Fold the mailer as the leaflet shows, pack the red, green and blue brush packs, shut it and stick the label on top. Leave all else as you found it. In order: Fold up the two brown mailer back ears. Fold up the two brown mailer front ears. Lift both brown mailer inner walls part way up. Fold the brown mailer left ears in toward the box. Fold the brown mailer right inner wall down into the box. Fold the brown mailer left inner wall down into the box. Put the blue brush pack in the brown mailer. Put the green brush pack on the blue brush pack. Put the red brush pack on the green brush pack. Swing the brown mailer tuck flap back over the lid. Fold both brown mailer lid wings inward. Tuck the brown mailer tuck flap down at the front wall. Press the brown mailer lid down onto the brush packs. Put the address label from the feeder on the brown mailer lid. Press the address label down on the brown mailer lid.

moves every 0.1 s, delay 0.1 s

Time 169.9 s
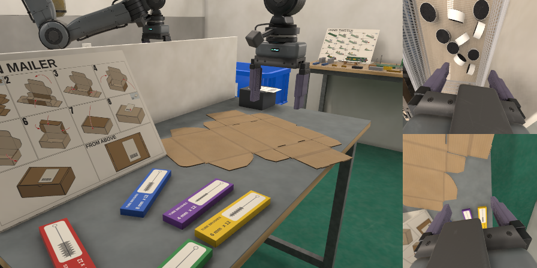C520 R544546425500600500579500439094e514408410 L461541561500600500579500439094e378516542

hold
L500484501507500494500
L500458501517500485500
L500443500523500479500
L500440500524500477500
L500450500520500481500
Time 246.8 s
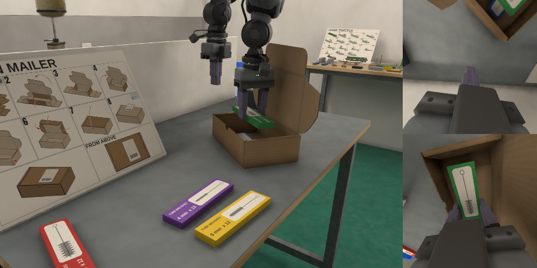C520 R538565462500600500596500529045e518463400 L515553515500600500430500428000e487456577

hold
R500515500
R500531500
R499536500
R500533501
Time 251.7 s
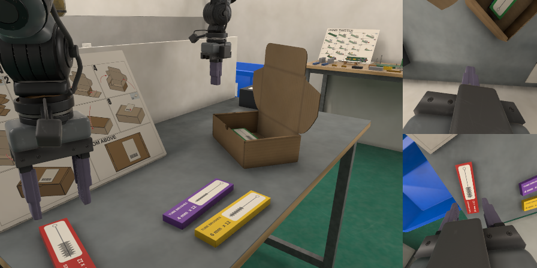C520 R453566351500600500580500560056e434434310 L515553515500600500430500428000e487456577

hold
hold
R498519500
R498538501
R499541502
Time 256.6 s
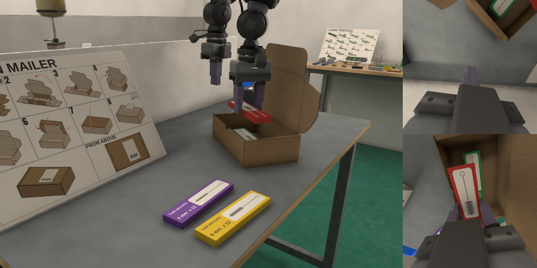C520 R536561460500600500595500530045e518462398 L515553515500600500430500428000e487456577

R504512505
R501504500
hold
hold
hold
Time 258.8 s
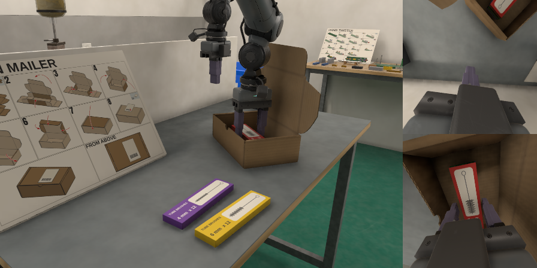C520 R536571462500600500596500529056e517466399 L514545515500600500430500428000e489447578

R477466462e505480449 L501442500e504437500
R476479463500500501500 L498443499e498443500
R483487475 L499445501500500501500e493448499
R492494488 L500456502e492457498
L500470501e494469496
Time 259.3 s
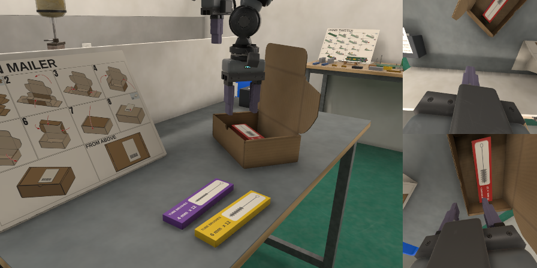C520 R527557447500600500596500529056e518460380 L515514515501600500430500428000e487417578

L500486500e497484498
hold
hold
hold
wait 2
R500498500 L500498500
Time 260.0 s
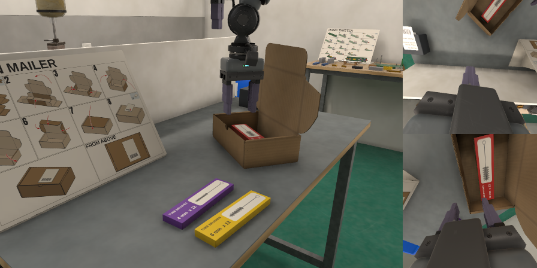C520 R527557447500600500596500529056e518460380 L515509515500600500430500428000e487413577

R500492500e500493499 L500492500e500493500
R500485500e500485499 L500485500e500484500
R501479500e500479499 L501479500e500479500
R500474500e501476499 L500474500e499477500
R500475500e501477499 L500475500e499478500
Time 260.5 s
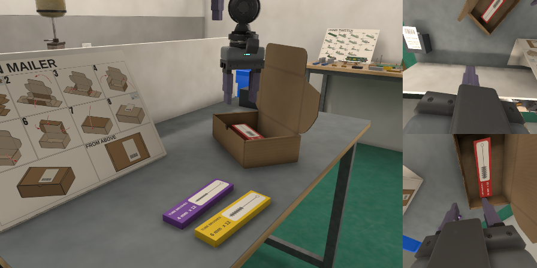C520 R527547447500600500596500529056e518451380 L515500515500600500430500428000e486404577

R500480500e500480499 L500480500e500480500
R500481499e500481500 L500481500e500481500
R500482500e500481500 L500482500e500481500
R500482500e500482500 L500482500e501482500
R500481500e500481500 L500481500e501481500
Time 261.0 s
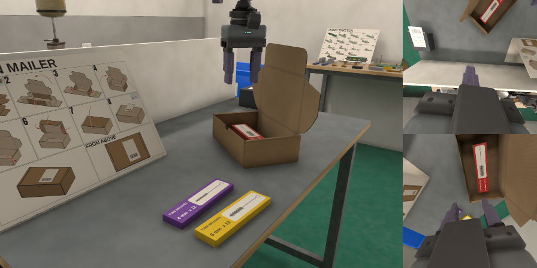C520 R527536447500600500596500529056e518440380 L515488515500600500430500428000e486393577

R500483500e500481500 L500483500e501481500
R500490500e499486501 L500490500e502486499
hold
hold
hold
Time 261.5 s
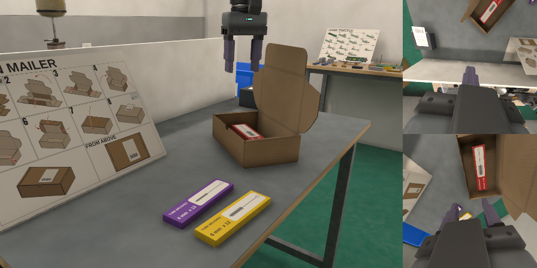C520 R527532446500600500596500529056e518434380 L515484515500600500430500428000e487388577

hold
L500499500
R504497502500495500497 L500505500
R513491506500482500500 L500520500
R521486510500471500500 L500532501500499500500
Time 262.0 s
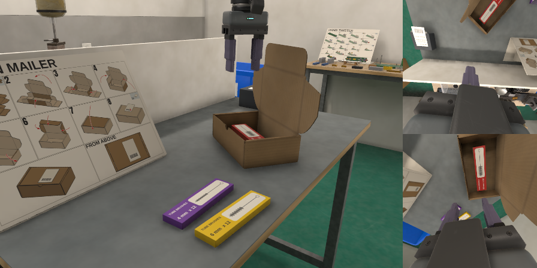C520 R530530448500600500591500541056e519432381 L515488515500600500430500428000e488390577

R525484511500467500500 L499536501
R524484511500467500500 L499536501
R524484511500468500497 L500536501e507517497
R524485511500468500500 L499536502e507518495
R524485511500467500497 L499535501500499500500e507520495
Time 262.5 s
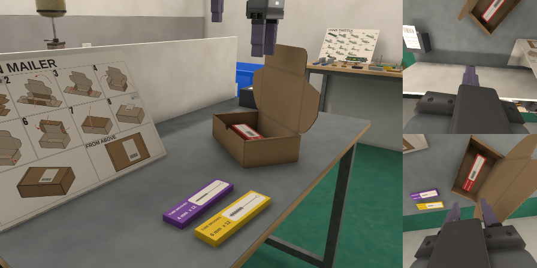C520 R543521454500600500549500587050e522423391 L515508516500600500431500428000e492401575

R524484510500467499500 L500535501e505523497
R524484511501468499497 L500536501e502529500
R523486511500468500500e501482521 L499536501e500530498
R523487511500467500497 L499535501500499499500e502524496
R522492510500471500500 L500533501
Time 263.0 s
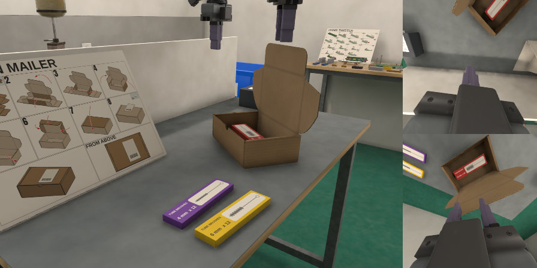C520 R557513460500600500488500599041e522413403 L514528517500600500432500427000e494416573

R514506506500482500497 L500529501
R506514503500491500500 L499520501
R502510501500496499497 L499509500
hold
R500500499500500500497
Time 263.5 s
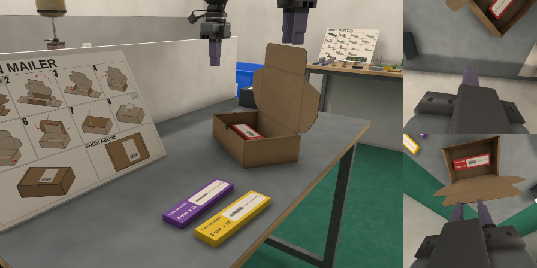C520 R561516462500600500469500595035e522414408 L514538517500600500432500426000e495421571

hold
R500500500500501500497
hold
R500500500500500500497
R500500500
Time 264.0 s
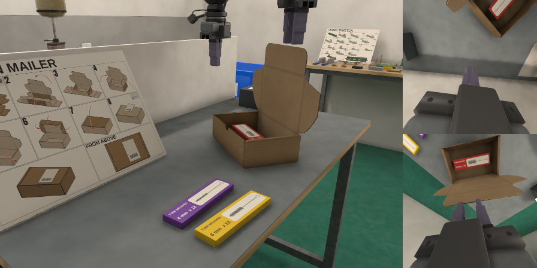C520 R561516462500600500470500595026e522414408 L514538517500600500432500426000e495421571

R500500500500500500497
hold
R500500500500500500497
R500500500500500500477
R499503499
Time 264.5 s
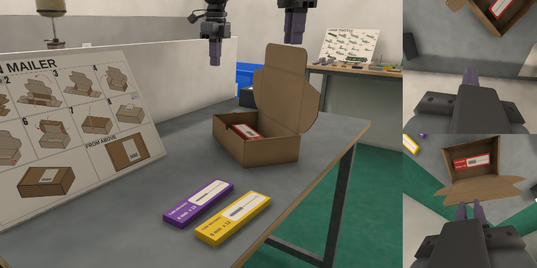C520 R561516462500600500470500595006e522414408 L514538517500600500432500426000e495421571

R497506498500501500500
R492506496
R487504496
R484505495
R484507495
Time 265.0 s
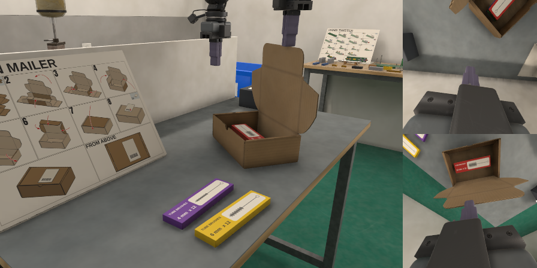C520 R556518460500600500471500596000e522415403 L514537517500600500432500426000e495421571

R481510494
R477513493
R474519492
R474526492
R477532493
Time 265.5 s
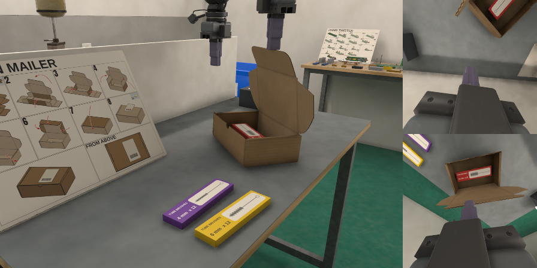C520 R545523457500600500471500596000e522417397 L514538517500600500432500426000e495421571

R483532494
R490528496
R495526498
R500523500
R504520501
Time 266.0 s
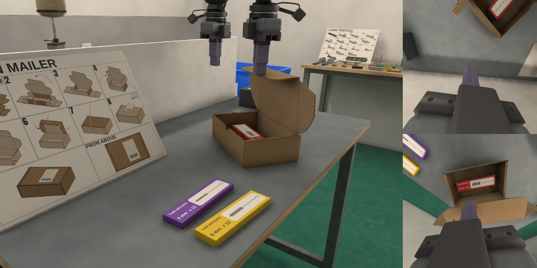C520 R540537455500600500471500596000e521426397 L514538517500600500432500426000e495421571

R506517501
R508514502
R506509501
R502505500
hold
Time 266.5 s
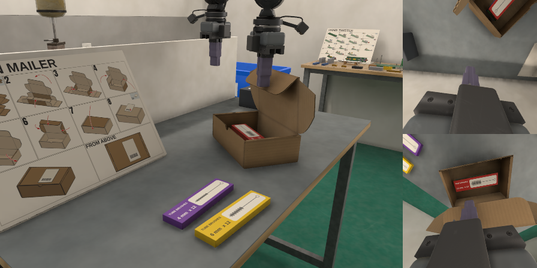C520 R543542456500600500471500596000e520430400 L514538517500600500432500426000e495421571

hold
R480486494e503487484 L506498500499503500536
R463469488e505478470 L512496500498507499500
R472456487500503500500e504472468 L514496500498508498500
R489453488501509500536e503471474 L513497501498507499500
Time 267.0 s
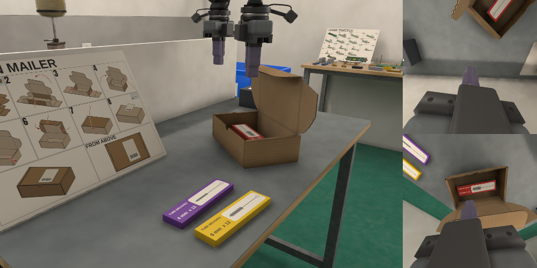C520 R532531452500600500473500596000e522422390 L518536517502600498426500432005e495420572

R509470484502519501500e499484472 L513496501498507499500
R523492477503528502500e496501472 L513495500498508498500
R528504474503532502500e495507475 L513496500498508498500
R529506475503532502500 L513497501499508499500e499501501
R530506476503532502500 L513497501499508499500e498503502
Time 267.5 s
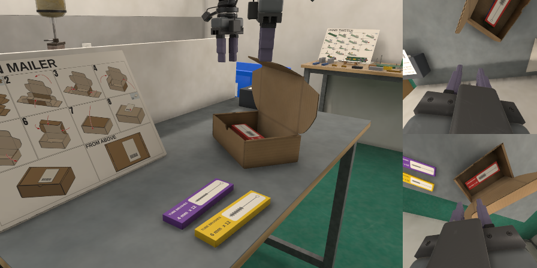C520 R543524441500600506523495597036e520420376 L526534517503600494417499444036e495418572

R529506475503532503500 L513497501498507498500e497503503
R529506475503532503500 L512496501498507498500
R529506475503532503500 L513496500498508498500
R529506475503532503500 L516498497498509498500
R529507477503532504500 L519499494498510497500
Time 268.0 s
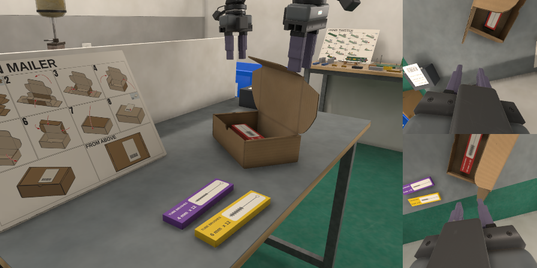C520 R560528427499599512576493565036e517426369 L533532517506599489409501458036e494419572

R527510482503531504500 L521500491498510497500
R522513490503528504500 L522501490498510497500
R511514504501517503500 L515505486498507498500
R501513514500506501500 L508508486
R497508512 L503506491
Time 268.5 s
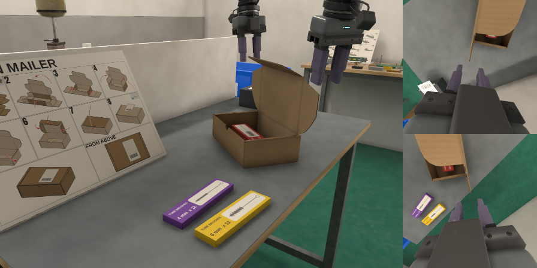C520 R569535425498599516596497529036e517433374 L543534511508599485404503471036e499421566

R499502504
hold
L500500501
hold
R503500502500499502500
R506502504500498503500 L500503500
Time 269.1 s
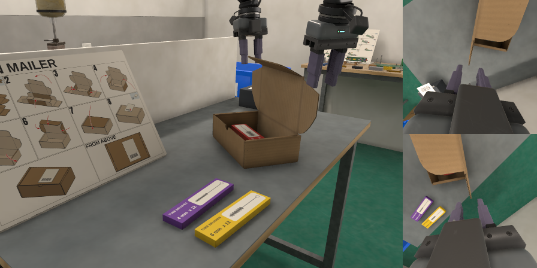C520 R568535426498599516596497530036e517433376 L543535510508599485404503471036e499421566

R504514506500498502500 L502514500500499501500e504506492
R499526505 L503526499499497503500
R498525503 L502524497
R499516502500500500464 L501516498499499501464
R500507502 L501507499500500500500
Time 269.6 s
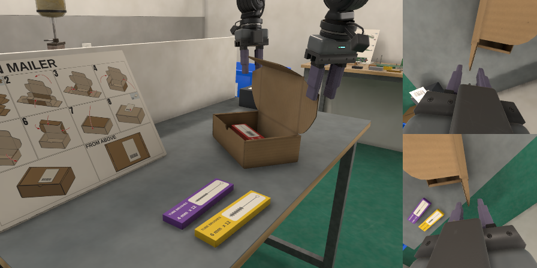C520 R569544428495599516595500532036e517439386 L544544509505599484405500468036e501427561

hold
hold
hold
hold
hold
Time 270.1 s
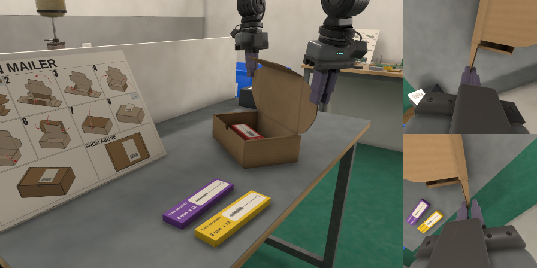C520 R569545428495599516595500532003e517439386 L544545509505599485405500468002e501427561

hold
R499500499500503500500 L499500499500498500500
R492500498500516500500 L494500497500487500500
R484500497500530500500 L488500493500474500500
R477500500500540500500e487509460 L483500488499463500500e493510507
